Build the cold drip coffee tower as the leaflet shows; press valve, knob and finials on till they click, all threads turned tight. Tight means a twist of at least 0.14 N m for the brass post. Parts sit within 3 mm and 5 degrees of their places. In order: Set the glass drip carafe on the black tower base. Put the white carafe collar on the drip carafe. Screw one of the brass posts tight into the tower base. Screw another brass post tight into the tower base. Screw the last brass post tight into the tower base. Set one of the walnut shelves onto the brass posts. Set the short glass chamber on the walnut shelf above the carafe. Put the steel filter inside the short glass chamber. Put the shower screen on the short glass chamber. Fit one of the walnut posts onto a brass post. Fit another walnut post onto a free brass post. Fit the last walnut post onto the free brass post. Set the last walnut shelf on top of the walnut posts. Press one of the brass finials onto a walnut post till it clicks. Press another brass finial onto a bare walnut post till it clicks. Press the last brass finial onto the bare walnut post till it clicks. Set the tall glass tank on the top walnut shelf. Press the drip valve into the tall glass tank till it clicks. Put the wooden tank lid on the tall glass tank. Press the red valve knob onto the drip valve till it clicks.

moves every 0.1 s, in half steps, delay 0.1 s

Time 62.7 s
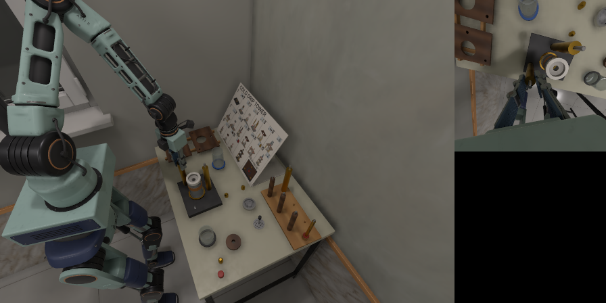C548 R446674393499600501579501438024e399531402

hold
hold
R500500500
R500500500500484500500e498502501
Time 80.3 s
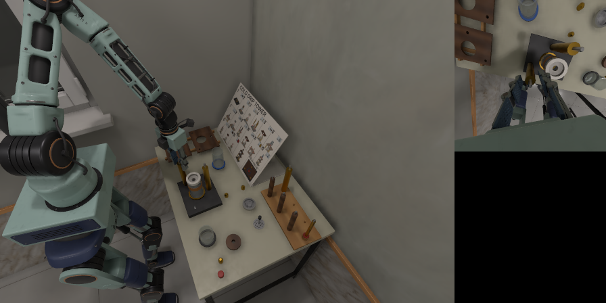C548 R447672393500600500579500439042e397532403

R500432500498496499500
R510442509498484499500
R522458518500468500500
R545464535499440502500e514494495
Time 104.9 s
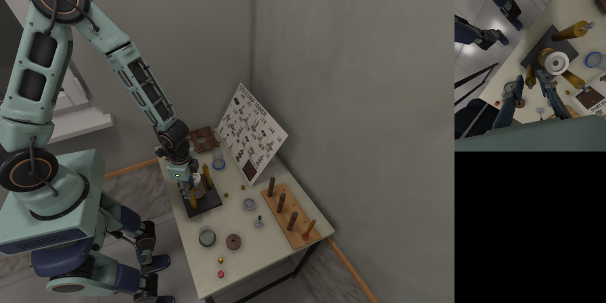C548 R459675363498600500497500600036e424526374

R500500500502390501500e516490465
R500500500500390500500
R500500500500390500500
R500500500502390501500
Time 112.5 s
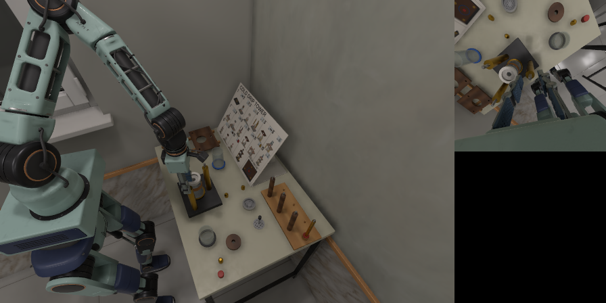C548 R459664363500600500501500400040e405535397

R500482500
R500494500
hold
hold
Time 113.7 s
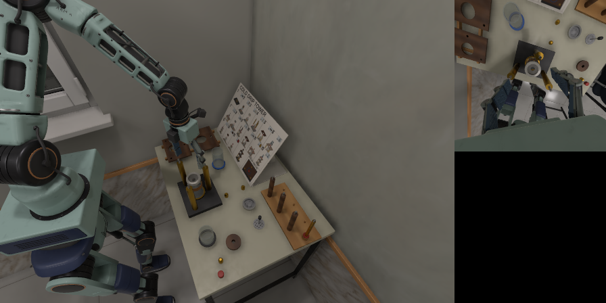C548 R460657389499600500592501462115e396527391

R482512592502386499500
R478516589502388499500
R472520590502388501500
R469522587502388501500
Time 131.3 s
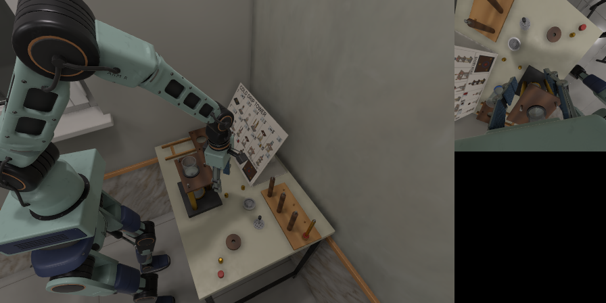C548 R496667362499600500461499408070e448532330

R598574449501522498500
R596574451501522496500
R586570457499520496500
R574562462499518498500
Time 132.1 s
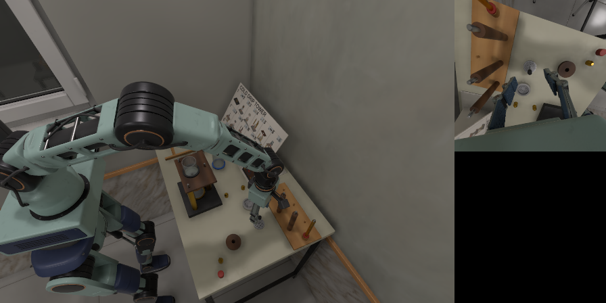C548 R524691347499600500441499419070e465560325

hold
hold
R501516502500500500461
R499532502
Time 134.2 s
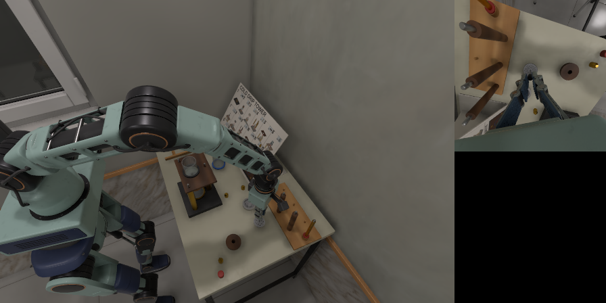C548 R524690348500600499442500418011e465558326

R481392509499496502500
R469386515499494502500
R457388522499494502500
R445390527499494502500
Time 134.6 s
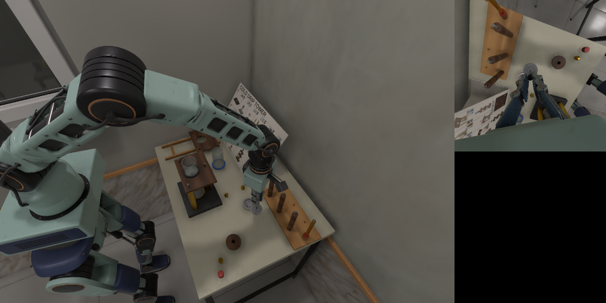C548 R519669350501600499445500417011e458545325

R435398533501494502500
R426410538501494502500
R413420545499494502500
R404430551499494502500
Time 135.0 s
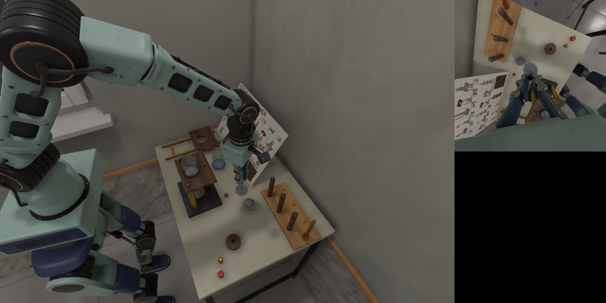C548 R502645359501600499449500414011e438523327

R396442555499494504500
R394456555499494504500
R392468556499494502500
R392478556501494502500
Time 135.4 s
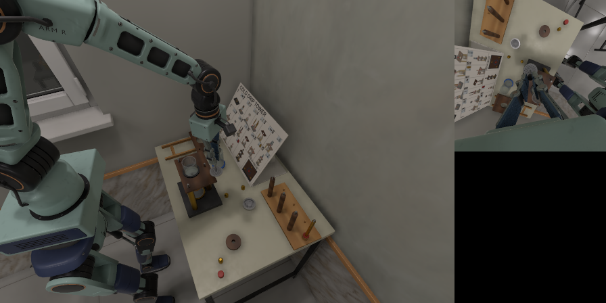C548 R479635370501600499453499412011e421512332

R404488551
R418500544501496502500
R442508532
R464512519499498502500
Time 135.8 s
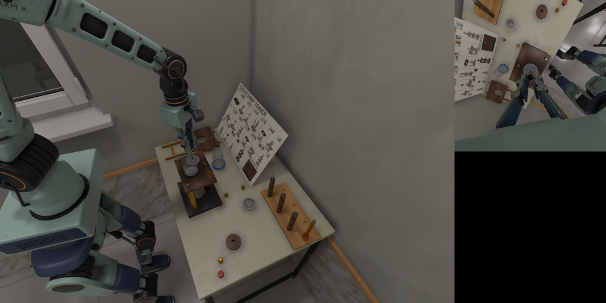C548 R462634380501600499455500411011e411508335

R483508508
R495504503
hold
hold
R502508501
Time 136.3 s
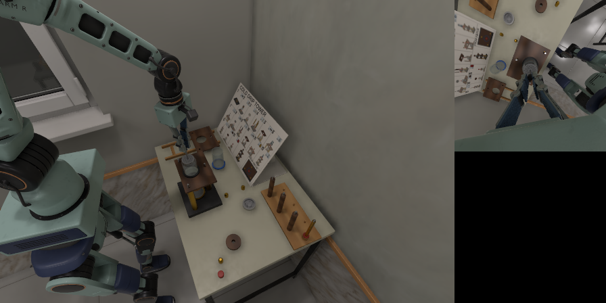C548 R460635381500600499456499410011e411508336

R499516502
R499520502
R500524500
R500532500
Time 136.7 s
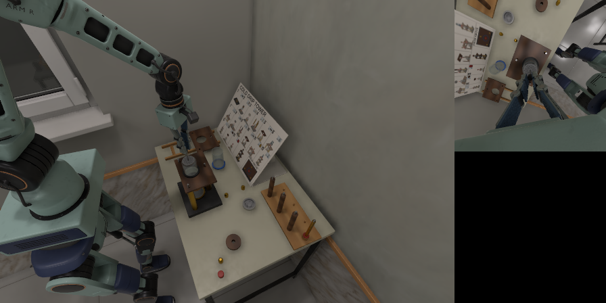C548 R460639381500600499456499410011e415509337

R500540500
R500548500
R501550498502500501500
R500544500
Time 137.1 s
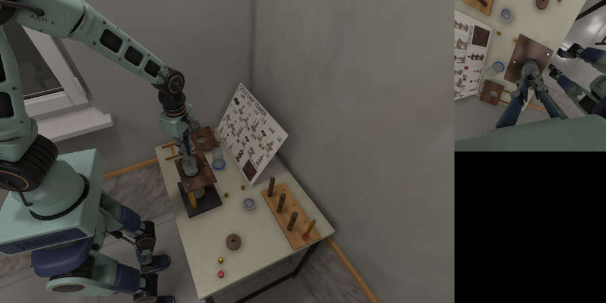C548 R460648381500600499456499410011e422513338

R500538500
R500528500501500498500
R498518499
R498512499
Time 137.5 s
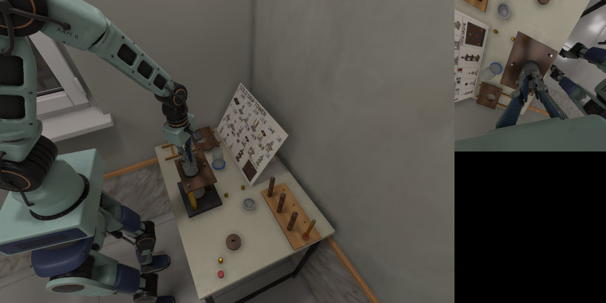C548 R460655381500600500456500410011e426515340

R500510500
hold
hold
R500502500500500500510
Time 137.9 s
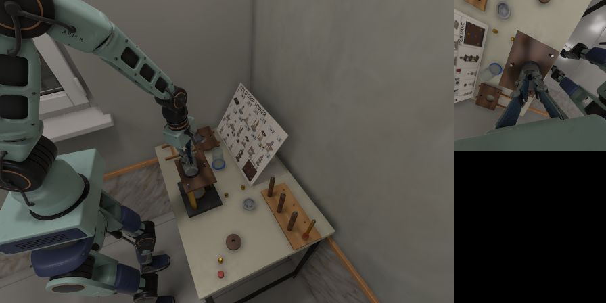C548 R460657381500600500456500410011e428516341

R500502500500500500504
R500498500
R500486500
R500474500
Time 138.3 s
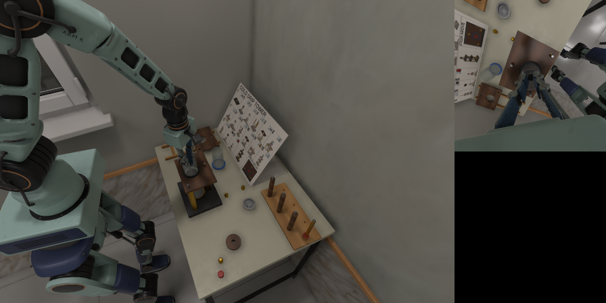C548 R460657381500600500456500410015e428516341

R500468500
R500472500
R500484500
hold
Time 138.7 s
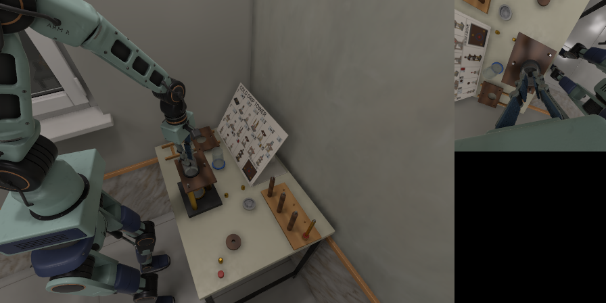C548 R460651381500600500456500410016e423513338

hold
hold
R516492496500500500540
R535486493500500500540
R566490486500500500540
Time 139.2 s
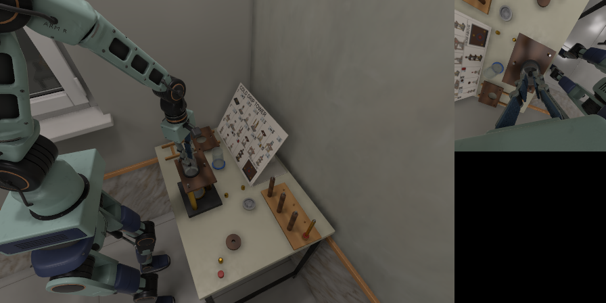C548 R461650380500600500456500410016e423513338

R592500479500500500540
R615516473500500500540
R626532469500500500530
R626550471
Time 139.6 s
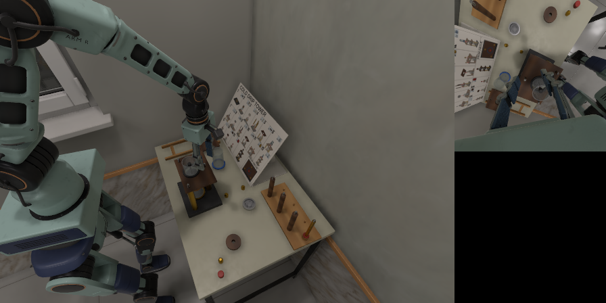C548 R479650376500600500456500410062e432519335

R619566474
R601584477
R586602481
R566618486
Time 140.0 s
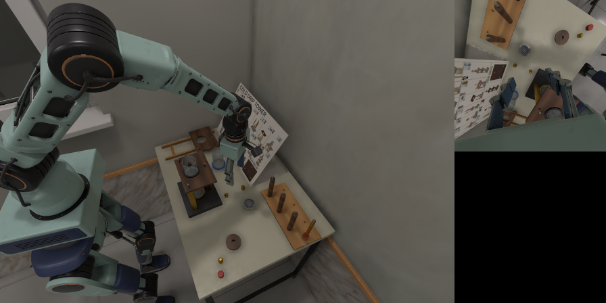C548 R505664370498600500456499410078e451536332

R548626490
R526622496
R511612499
R504582501
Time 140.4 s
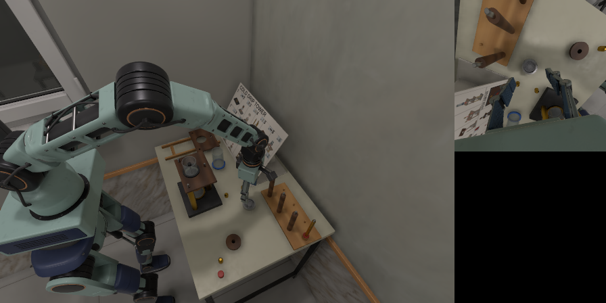C548 R515690368498600500456499410078e465558334

R499556502
R499526504
R499508502
hold
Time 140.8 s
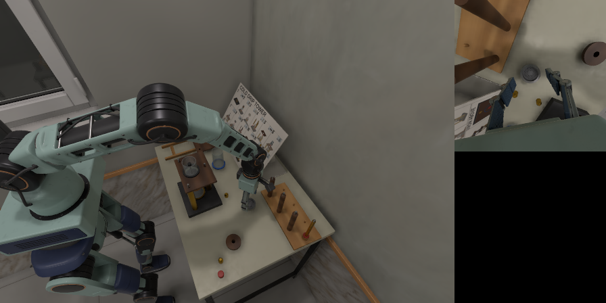C548 R516703368499600500456500410078e468567336

hold
R498516499
R498532499
R500536500499500502500
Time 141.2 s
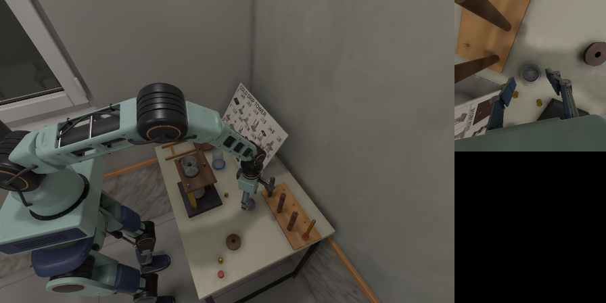C548 R515706368500600500456500410078e469569337

R500530500
R500516500
hold
R500500500
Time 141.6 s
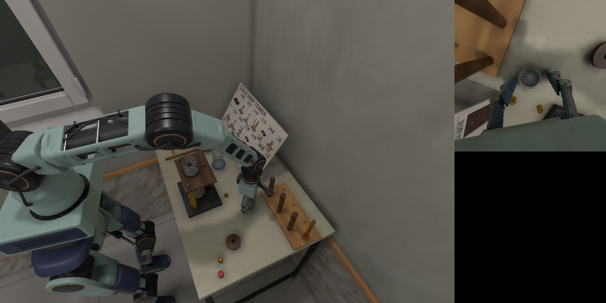C548 R516711368499600500456499410078e470573337

hold
R500500500500500500460
R500500500500500500460
R500500500500500500460
R500500500500500500460
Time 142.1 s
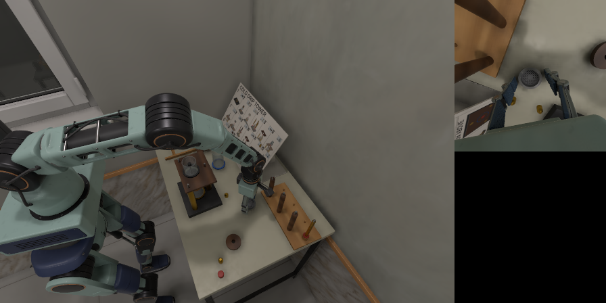C548 R516711368499600500456499410066e470573337

R500500500500500500460
R500500500500500500490
R500496500500500500490
R500482500500500500490
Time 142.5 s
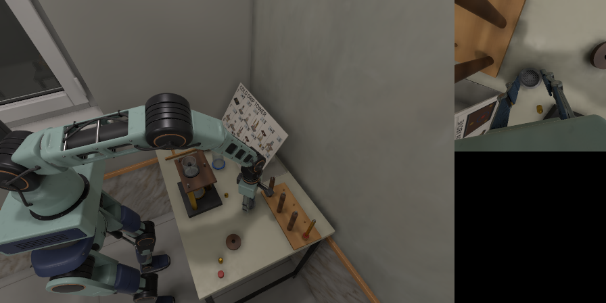C548 R516711368499600500456499410054e469573337

R500460500
R500432500
R498406501
R491384502
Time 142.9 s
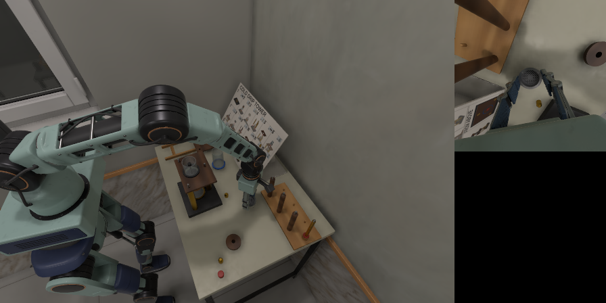C548 R516703368499600500456500410054e468566336

R482376504e456408493
R471374507e448406494
R458378510e442408491
R439384513e434408491
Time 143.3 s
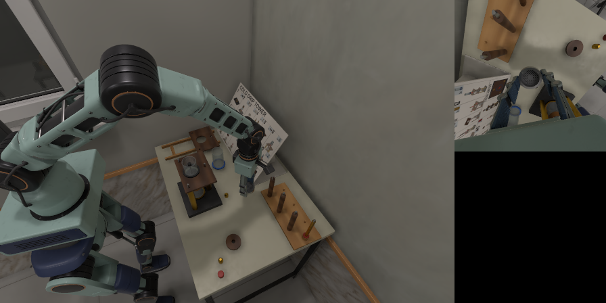C548 R511673369500600500456500410054e455541333

R423394519
R405412522
R394430526
R381452528
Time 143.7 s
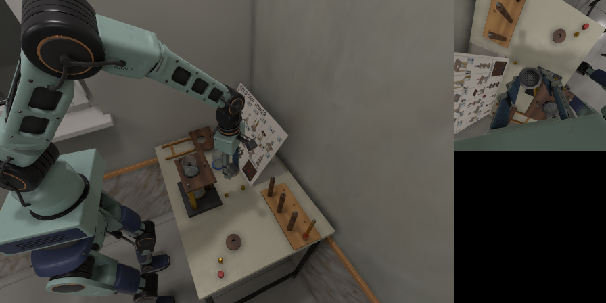C548 R496653372500600500456500410054e442526333

R378470530
R386488526
R399502523
R429510518
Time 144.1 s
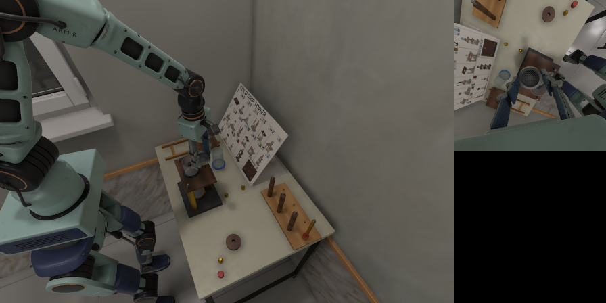C548 R471646378500600500456500410054e425514336

R456512511
R480508505
hold
hold
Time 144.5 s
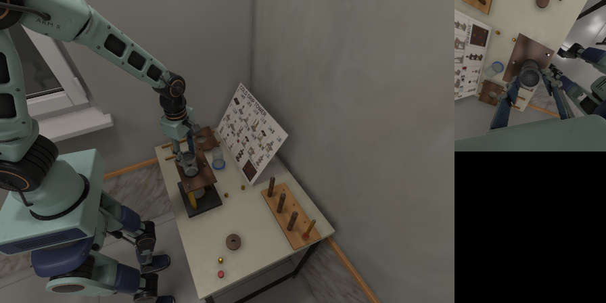C548 R460648381499600500456499410054e421512338

hold
R500508500
R500514500
R500516500
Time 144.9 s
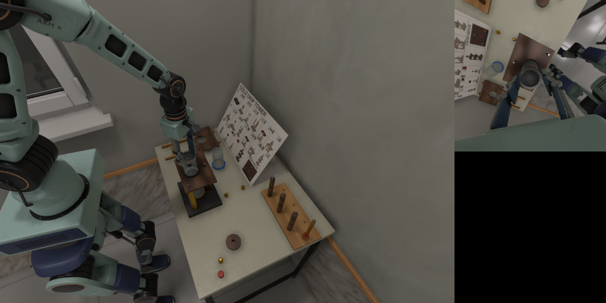C548 R460649381499600500456499410054e422513338

R500512500
R500510500
R500510500
hold
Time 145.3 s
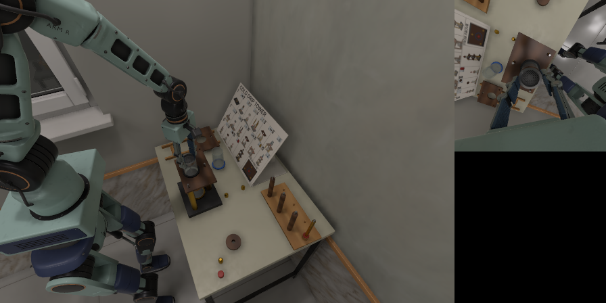C548 R460651381499600500456499410054e424514339

R500502500
hold
hold
R500500500500500500517
hold
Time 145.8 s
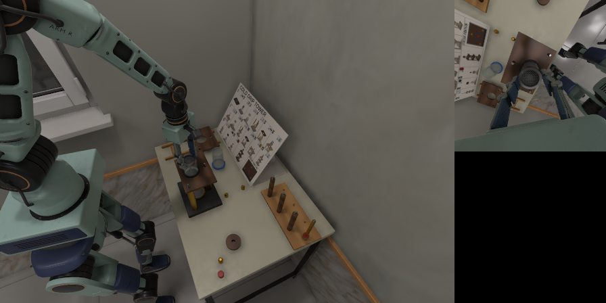C548 R460652381499600500456499410055e424514339

hold
hold
R500494500
R500486500
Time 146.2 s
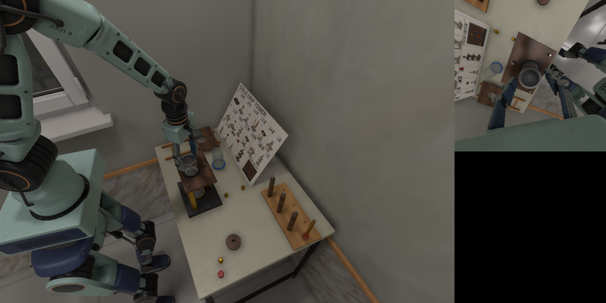C548 R460652381499600500456499410072e424514339

R500480500
R500478500
R500484500
hold
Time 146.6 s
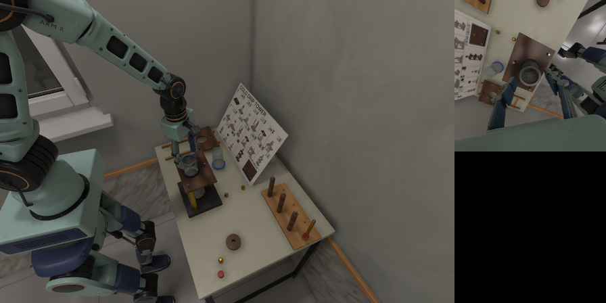C548 R460648381499600500456499410072e421512338

R502498501
hold
R500500500
R504494501500500500466
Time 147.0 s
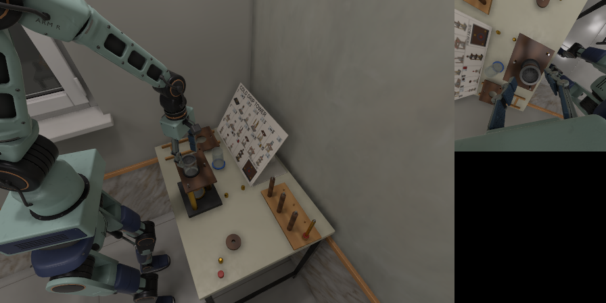C548 R460647381499600500456499410072e421512338

R513484499
R532480498
R556488498
R583504497
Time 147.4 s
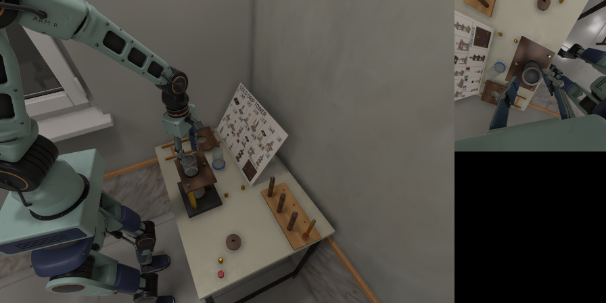C548 R465644381499600500456500410046e423513336

R609518496
R621530495
R627538497
R627542496
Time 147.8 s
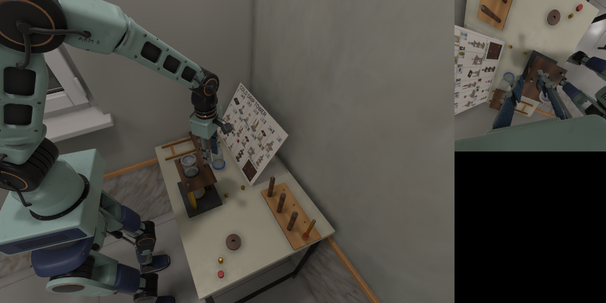C548 R485648380498600500456499410038e435521336

R625546496
R623548495
R621550497
R615550497
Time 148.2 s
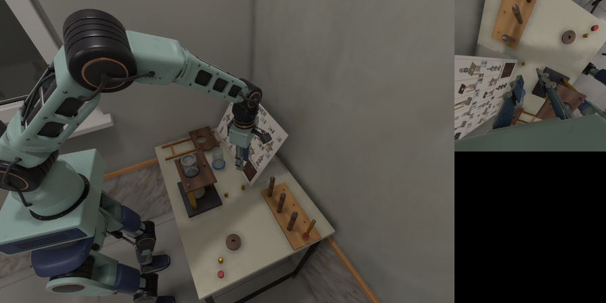C548 R512657379498600500456499410038e454539337

R604548499
R583540499
R556530498499500496500
R533518500
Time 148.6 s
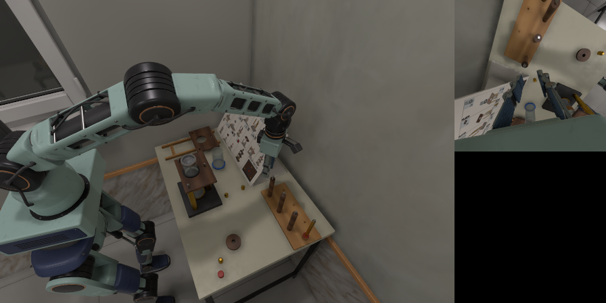C548 R536668378498600500456499410038e466564342

hold
R504500501
hold
R500500500
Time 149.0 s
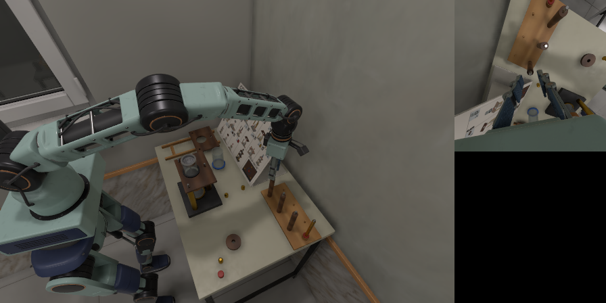C548 R539670378499600499456499410038e467565342

R500510500
R500526500
R502542501
R502554501
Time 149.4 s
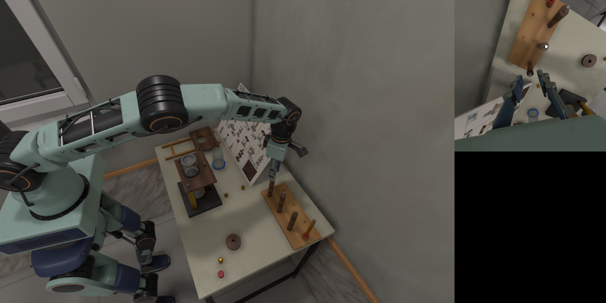C548 R539674378499600499456499410038e468568343

R500552500
R500542500
R500526500
R500512500
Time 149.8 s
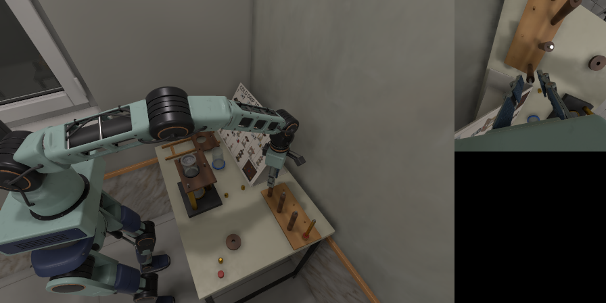C548 R539684378499600499456499410038e469574344

hold
hold
R500500500500500500462
hold
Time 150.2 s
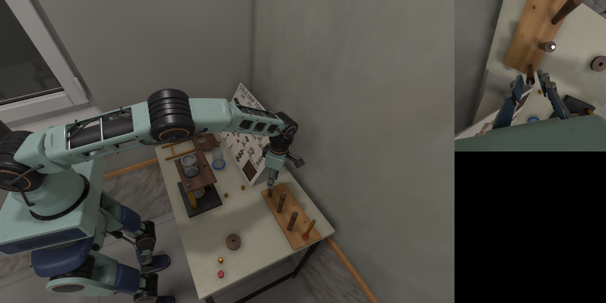C548 R539685378499600499456499410036e469574344

hold
hold
hold
hold
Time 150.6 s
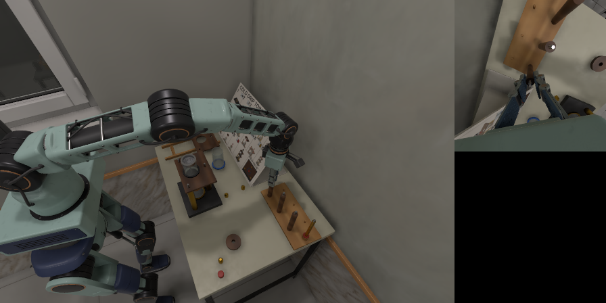C548 R539685378499600499456499410019e469574344

R500496500
R500478500
R498458501
R492432506500494500500
